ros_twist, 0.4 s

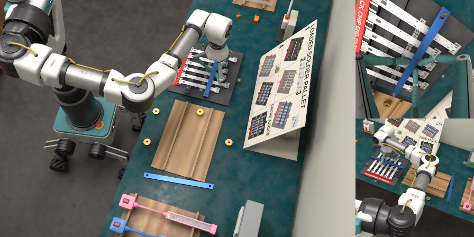R 647 54 -2, 0 1 -100, 99 -17 0, 19, tips 0 -20 168, 12 8 166, -11 9 166. Base. Camera 674 -793 1253, -10 45 -89, 99 15 -4

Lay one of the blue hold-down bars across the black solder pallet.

twist: {linear: {x: 0.000, y: 0.000, z: 0.000}, angular: {x: 0.00, y: 0.00, z: 0.00}}
gripper: {position: 0.032}
thumb: {thumb_x: 0.000, thumb_y: -0.014, thumb_z: 0.001}
index: {index_x: 0.017, index_y: 0.011, index_z: 0.003}
middle: {middle_x: -0.017, middle_y: 0.011, middle_z: 0.003}
cmd_vel: {linear: {x: 0.000, y: 0.000}, angular: {z: 0.000}}
